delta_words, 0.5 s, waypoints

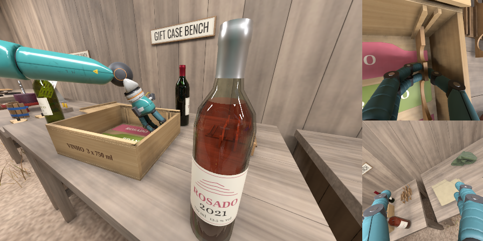R 345 -255 -175, 43 43 79, 68 42 -60, 126, tips 0 -75 146, 12 74 147, -12 74 147. L -88 206 442, 43 89 18, 83 -31 -46, 5, tips 0 14 146, 12 -9 147, -12 -7 146. Base. Head 44 21. Camera 255, 0 35 94, 100 0 0

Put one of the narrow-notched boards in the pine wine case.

R right 0 L left 1 down 2 tipaway 0 open 7t500504500i500496500m500496500 B500500500 E499500
